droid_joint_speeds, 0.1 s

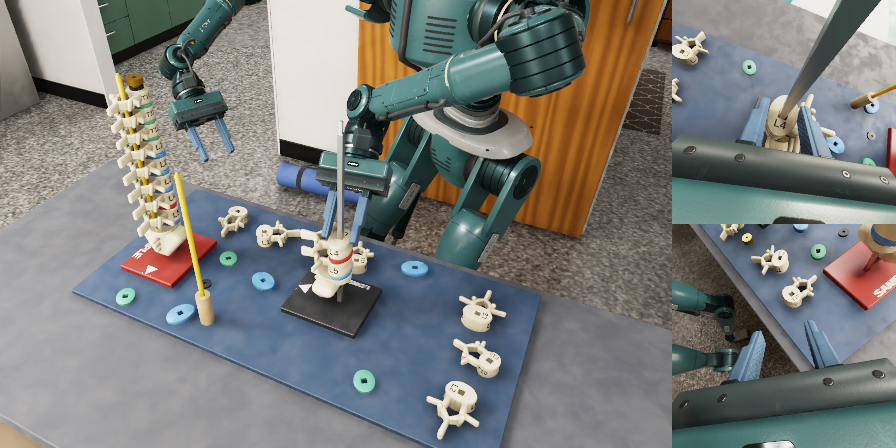R joints 79 58 -100 88 -46 55 -83, 480 -202 118, 0 72 -69, 100 1 0, 48. L joints 108 34 -128 124 -131 87 132, 469 225 168, 59 42 -69, 58 -81 0, 34. Torso joints 382. Base. Camera 862 756 701, -46 -64 -61, -81 59 0

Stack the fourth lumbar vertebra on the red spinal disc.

[0.00, 0.00, 0.00, 0.01, -0.01, -0.01, 0.01, 0.56, 0.00, 0.00, 0.00, 0.01, 0.00, 0.00, 0.00, 0.55, 0.000, 0.000, 0.000, 0.00]
